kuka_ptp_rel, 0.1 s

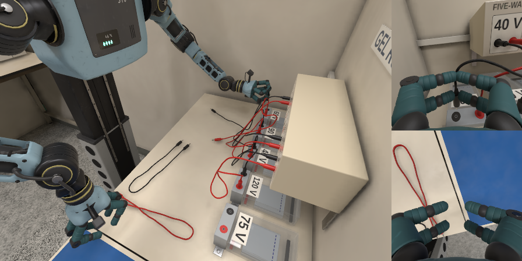R joints 28 92 -77 131 45 -49 165, 280 -342 88, 14 0 -99, -30 -95 -4, 23, tips 19 -20 109, 19 20 109, -19 20 109, -19 -20 109. L joints -8 51 -23 82 63 31 72, 542 419 156, 100 -3 -1, -3 -99 -11, 0, tips 19 5 107, 19 -6 107, -19 -10 107, -19 10 107. Torso joints 885. Base. Camera 591 -441 580, -36 69 -63, 89 45 -2

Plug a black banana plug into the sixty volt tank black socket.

R: GRIP(23.6)
L: PTP_REL {A1 1.23, A2 -0.52, A3 -1.09, A4 -1.90, A5 -0.86, A6 0.75, A7 1.90}
L: GRIP(0.2)
